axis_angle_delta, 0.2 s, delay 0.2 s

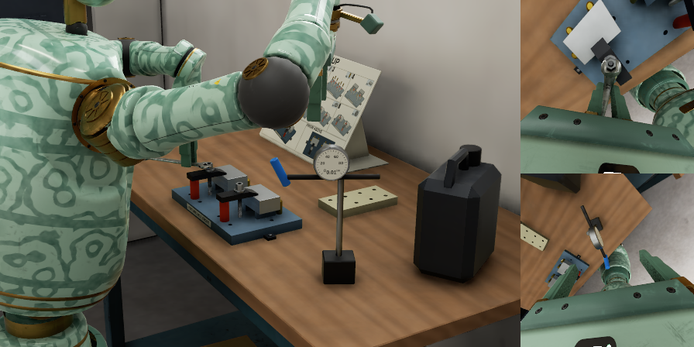R 397 -334 333, -1 0 -100, -61 -79 0, 110. L 377 129 96, 0 -1 -100, -79 -61 0, 15. Base. Camera -329 -1454 716, 45 82 -35, 87 -49 -1

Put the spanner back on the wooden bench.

right position: 0.0 0.0 0.0
left position: -1.6 1.6 0.2; rotation: -0.07 -0.05 1.00 2.2; gripper: 0.0
base: 0.0 0.0 0.0
